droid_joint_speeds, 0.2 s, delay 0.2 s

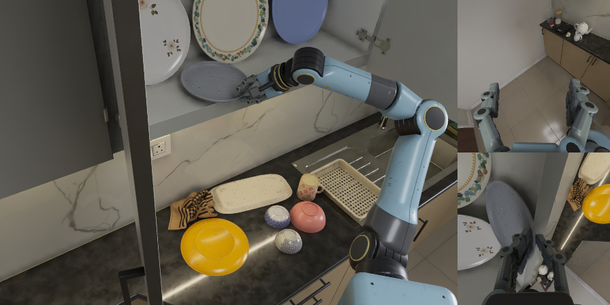R joints 24 131 101 -74 68 -51, 406 -559 663, 64 -35 -68, -59 33 -73, 7. L joints 69 112 119 -77 98 19, 249 496 691, 80 24 -55, 13 -96 -23, 104. Torso joints 547. Camera 332 326 1228, 8 -75 -66, -98 -17 7

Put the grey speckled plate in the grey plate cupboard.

[-0.17, 0.13, -0.21, 0.29, 0.02, -0.18, 1.00, 0.00, -0.01, 0.00, -0.01, 0.01, 0.00, 0.00, 0.000]
